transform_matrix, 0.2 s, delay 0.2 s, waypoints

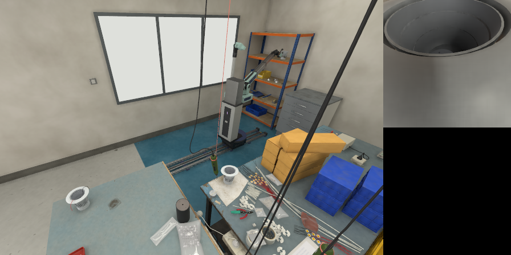R 1188 38 656, 85 -33 -41, -36 -93 0, 84. Base. Camera -2152 -1503 1174, 52 67 -53, 79 -62 0
matrix: 0.383 -0.362 0.850 1.188 -0.144 -0.932 -0.332 0.038 0.912 0.005 -0.409 0.656; gripper: 0.084
base: 0.000 0.000 0.000

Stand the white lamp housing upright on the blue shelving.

matrix: 0.382 -0.361 0.851 1.187 -0.144 -0.933 -0.331 0.038 0.913 0.005 -0.408 0.654; gripper: 0.064
